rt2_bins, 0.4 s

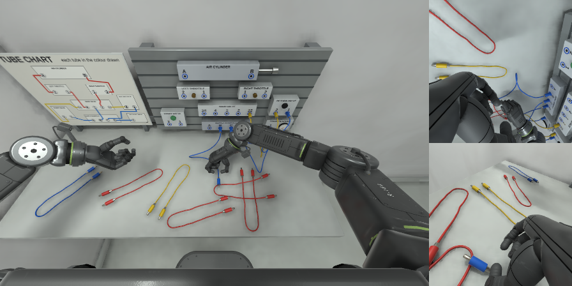R 432 -11 35, -40 0 -91, 0 100 0, 12, tips 14 22 90, 14 57 91, 5 37 62, -8 33 55, -18 32 50. L 427 246 221, 47 -88 3, 5 7 100, 15, tips 14 -21 91, 14 -59 92, 5 -37 62, -9 -34 55, -18 -33 50. Base. Head 0 52. Camera 129 1 613, 62 0 -78, 0 -100 0

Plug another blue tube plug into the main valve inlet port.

0 119 127 106 128 128 129 226 128 129 129 128 126 128 128 127 128 128 128 128 129 128 129 128 128 128 128 128 128 209 128 128 128 128 128 128 128 128 128 128 128 128 128 128 128 128 128 128 128 128
